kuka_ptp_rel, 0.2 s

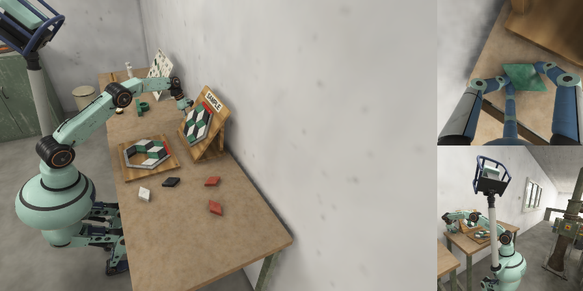R joints -27 50 45 -32 66 -141, 670 222 24, 34 -28 -89, -93 -2 -36, 32, tips 0 -9 145, 48 27 147, -7 5 146. Torso joints 151. Base. Camera 283 -1029 871, 33 70 -63, 92 -40 3

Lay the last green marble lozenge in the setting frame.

PTP_REL {A1 -0.39, A2 -3.35, A3 2.32, A4 0.61, A5 0.45, A6 1.65}
GRIP(17.2)
